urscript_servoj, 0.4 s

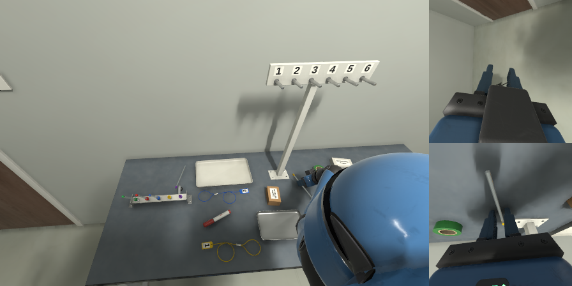R joints 67 27 57 24 -71 -63, 385 -700 20, 45 -7 -89, 15 99 0, 20. L joints 40 4 107 0 -63 -75, 493 559 159, 57 47 -67, -34 -61 -72, 34. Torso joints 725. Base. Head -29 44. Camera 102 -39 855, 63 -34 -70, -48 -88 0
servoj([1.1617, 0.4778, 1.0011, 0.4247, -1.2438, -1.1034]) # right
rq_move(202) # right
servoj([0.6956, 0.0682, 1.8687, 0.0052, -1.1020, -1.3153]) # left
rq_move(163) # left
set_torso([0.725])
set_base([0.000, 0.000, 0.0000])
set_head([-0.5006, 0.7761])

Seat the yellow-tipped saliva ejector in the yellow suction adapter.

servoj([1.1618, 0.4789, 0.9863, 0.4264, -1.2298, -1.1092]) # right
rq_move(210) # right
servoj([0.6946, 0.0682, 1.8689, 0.0040, -1.1021, -1.3144]) # left
set_head([-0.4983, 0.7762])
